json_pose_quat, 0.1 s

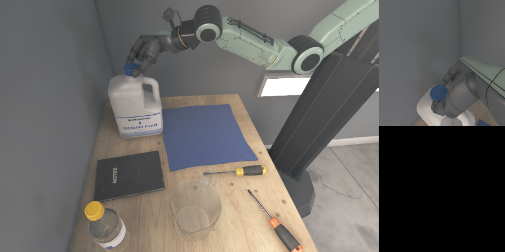R 645 -586 269, 68 -28 -68, -39 -92 0, 25, tips 20 24 149, 21 84 150, 8 54 76, -14 51 67. Camera 999 -117 594, -58 -39 -72, -60 80 5
{"arm": {"position": [0.645, -0.586, 0.269], "rotation": [0.078, 0.898, -0.184, 0.393], "gripper": 0.025, "thumb": [0.020, 0.024, 0.149], "index": [0.021, 0.084, 0.150], "middle": [0.008, 0.054, 0.076], "ring": [-0.014, 0.051, 0.067]}}

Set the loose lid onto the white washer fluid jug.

{"arm": {"position": [0.646, -0.587, 0.266], "rotation": [0.128, 0.869, -0.295, 0.376], "gripper": 0.010, "thumb": [0.021, 0.046, 0.144], "index": [0.024, 0.062, 0.144]}}
